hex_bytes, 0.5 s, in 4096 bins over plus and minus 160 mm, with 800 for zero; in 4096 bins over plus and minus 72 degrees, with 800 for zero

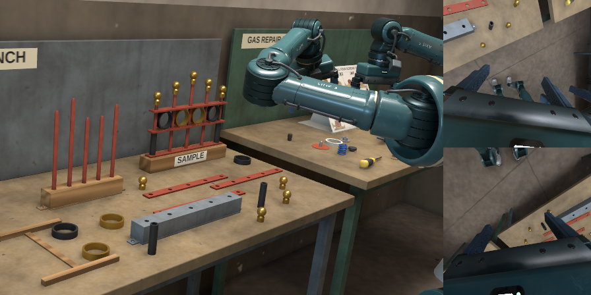R 435 322 1562, 0 100 0, -91 0 -41, 110. L 281 321 1570, 27 90 34, 93 -34 16, 110. Base. Camera 700, 3 29 96, 99 -12 0

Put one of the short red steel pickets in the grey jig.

80080080080080080000087C71F7F09C279A818000800800800
